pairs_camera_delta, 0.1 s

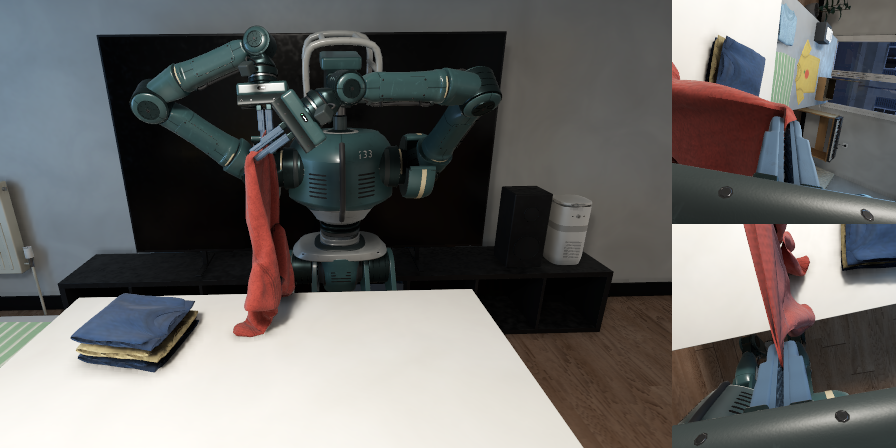R -156 -193 931, 6 100 7, -100 6 -1, 3. L -147 -136 782, -80 60 -2, -58 -79 -19, 4. Base. Camera 1373, -1 -94 -33

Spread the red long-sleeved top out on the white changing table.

R: position x=+5 y=+15 z=+6 rotation rx=+0.5 ry=-0.1 rz=+0.2 grip=-2 | L: position x=+5 y=+14 z=+5 rotation rx=+0.4 ry=+0.7 rz=-0.4 grip=-4 | base forward=+0 left=+0 turn_left=+0.0
